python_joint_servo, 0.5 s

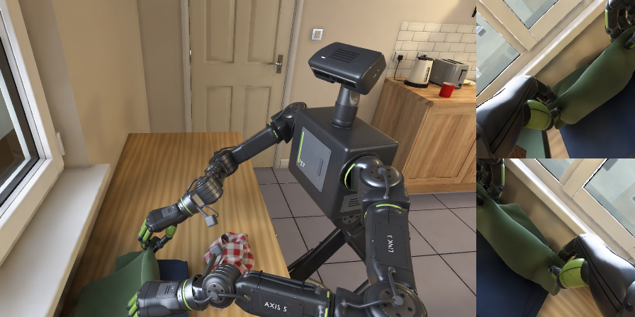R joints 56 7 -62 91 5 -79 58, 587 53 921, 34 4 -94, 93 11 34, 0, tips 21 47 121, 15 64 126, 4 59 124, -13 56 121, -28 58 109. L joints 75 58 -84 95 56 -30 30, 612 245 923, 32 -13 -94, -87 36 -34, 1, tips 18 -47 121, 19 -64 126, 3 -62 125, -12 -57 122, -27 -57 109. Torso joints 397. Base. Camera 576 680 1574, -28 -81 -51, -95 30 5
right.servo_j([0.976, 0.117, -1.091, 1.582, 0.083, -1.386, 1.019])
right.gripper.move(0.000)
right.move_thumb(0.021, 0.047, 0.121)
right.move_index(0.015, 0.064, 0.126)
right.move_middle(0.004, 0.059, 0.124)
right.move_ring(-0.013, 0.056, 0.121)
right.move_little(-0.028, 0.058, 0.109)
left.servo_j([1.308, 1.019, -1.474, 1.660, 0.980, -0.516, 0.525])
left.gripper.move(0.001)
left.move_thumb(0.018, -0.047, 0.121)
left.move_index(0.019, -0.064, 0.126)
left.move_middle(0.003, -0.062, 0.125)
left.move_ring(-0.012, -0.057, 0.122)
left.move_little(-0.027, -0.057, 0.109)
torso.move(0.397)
base.move(0.000, 0.000, 0.000)

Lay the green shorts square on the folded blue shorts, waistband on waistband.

right.servo_j([0.897, 0.122, -1.126, 1.640, 0.026, -1.416, 1.063])
right.move_thumb(0.021, 0.074, 0.104)
right.move_index(0.020, 0.038, 0.115)
right.move_middle(0.004, 0.051, 0.120)
left.servo_j([1.220, 1.071, -1.464, 1.736, 0.874, -0.500, 0.606])
left.gripper.move(0.000)
left.move_thumb(0.020, -0.075, 0.104)
left.move_index(0.020, -0.037, 0.115)
left.move_middle(0.004, -0.051, 0.121)
left.move_ring(-0.012, -0.056, 0.122)
